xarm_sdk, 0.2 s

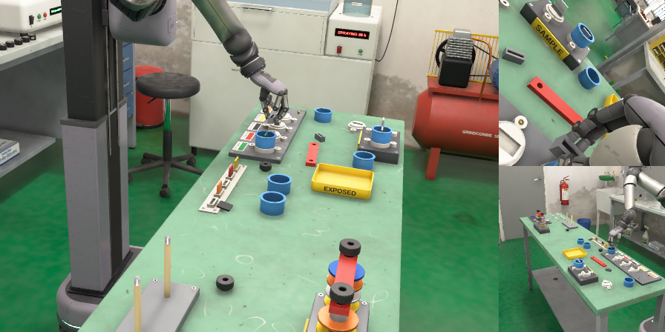R 443 -223 92, 2 -1 -100, 98 -18 2, 9, tips 12 28 104, 20 49 105, 5 50 105, -9 36 47. Base. Camera 579 -1645 576, -12 91 -40, 99 16 6
arm.set_servo_cartesian([442.7, -223.0, 92.2, 179.0, 0.2, 79.7])
arm.set_gripper_position(94)
arm.move_thumb(12.5, 28.0, 104.3)
arm.move_index(19.6, 49.2, 105.4)
arm.move_middle(4.9, 49.9, 105.0)
arm.move_ring(-8.5, 35.7, 46.6)
base.move(0.0, 0.0, 0.0)

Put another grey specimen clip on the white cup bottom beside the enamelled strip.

arm.set_servo_cartesian([440.7, -180.5, 79.5, 178.7, -0.1, 85.2])
arm.set_gripper_position(0)
arm.move_thumb(14.5, 44.8, 97.8)
arm.move_index(18.0, 39.4, 101.8)
arm.move_middle(4.4, 42.4, 101.2)
